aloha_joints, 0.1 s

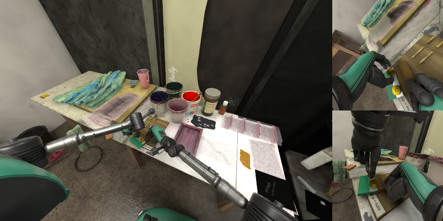R joints 40 -1 -71 59 66 1 -2, 470 261 33, 7 72 -69, 76 41 51, 0, tips 21 44 80, 17 51 125, 6 44 75, -10 40 66, -22 38 60. L joints 37 57 -56 109 22 -96 114, 450 329 49, 1 -1 -100, -37 -93 1, 33, tips 15 -23 124, 24 -71 125, 6 -71 125, -10 -40 65, -22 -39 59. Torso joints 240. Base. Camera 138 25 596, 69 23 -69, 29 -96 -4
[0.653, 0.987, -0.975, 1.900, 0.390, -1.677, 1.993, 0.34, 0.015, -0.023, 0.124, 0.024, -0.071, 0.125, 0.006, -0.071, 0.125, -0.010, -0.040, 0.065, -0.022, -0.039, 0.059, 0.696, -0.024, -1.232, 1.034, 1.145, 0.017, -0.041, 0.00, 0.021, 0.044, 0.080, 0.017, 0.051, 0.125, 0.006, 0.044, 0.075, -0.010, 0.040, 0.066, -0.022, 0.038, 0.060, 0.240, 0.000, 0.000, 0.000]

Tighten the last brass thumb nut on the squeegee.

[0.671, 0.982, -1.001, 1.880, 0.394, -1.667, 2.007, 0.24, 0.015, -0.027, 0.123, 0.023, -0.068, 0.124, 0.006, -0.069, 0.124, -0.010, -0.040, 0.066, -0.021, -0.039, 0.059, 0.696, -0.027, -1.233, 1.020, 1.144, 0.012, -0.042, 0.00, 0.021, 0.044, 0.080, 0.016, 0.051, 0.125, 0.006, 0.044, 0.075, -0.010, 0.040, 0.067, -0.022, 0.039, 0.061, 0.238, 0.000, 0.000, 0.000]
